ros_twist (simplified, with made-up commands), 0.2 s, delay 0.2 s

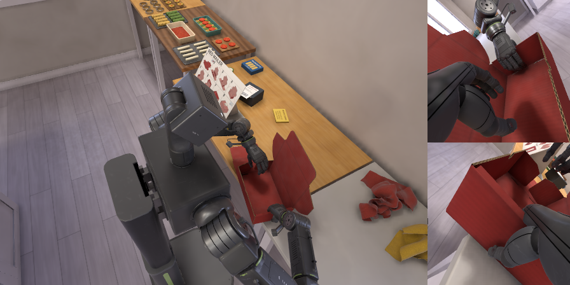R 370 -118 840, 0 3 -100, 15 99 3, 3, tips 13 33 104, 15 50 104, 3 49 104, -11 47 102, -23 48 91. L 398 75 942, 6 -20 -98, -14 97 -21, 41, tips 13 -12 104, 18 -66 105, 4 -66 105, -10 -68 103, -23 -69 92. Base. Camera -66 -405 1884, 30 57 -77, 89 -46 1

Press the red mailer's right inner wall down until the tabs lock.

right_twist: {linear: {x: 0.000, y: 0.000, z: 0.000}, angular: {x: 0.00, y: 0.00, z: 0.00}}
right_gripper: {position: 0.000}
right_thumb: {thumb_x: 0.000, thumb_y: 0.000, thumb_z: 0.000}
right_index: {index_x: 0.000, index_y: 0.000, index_z: 0.000}
right_middle: {middle_x: 0.000, middle_y: 0.000, middle_z: 0.000}
right_ring: {ring_x: 0.000, ring_y: 0.000, ring_z: 0.000}
right_little: {little_x: 0.000, little_y: 0.000, little_z: 0.000}
left_twist: {linear: {x: 0.074, y: 0.074, z: -0.052}, angular: {x: 0.34, y: -0.08, z: -0.51}}
left_gripper: {position: 0.042}
left_thumb: {thumb_x: 0.000, thumb_y: 0.000, thumb_z: 0.000}
left_index: {index_x: 0.000, index_y: 0.000, index_z: 0.000}
left_middle: {middle_x: 0.000, middle_y: 0.000, middle_z: 0.000}
left_ring: {ring_x: 0.000, ring_y: 0.000, ring_z: 0.000}
left_little: {little_x: 0.000, little_y: 0.000, little_z: 0.000}
cmd_vel: {linear: {x: 0.000, y: 0.000}, angular: {z: 0.00}}
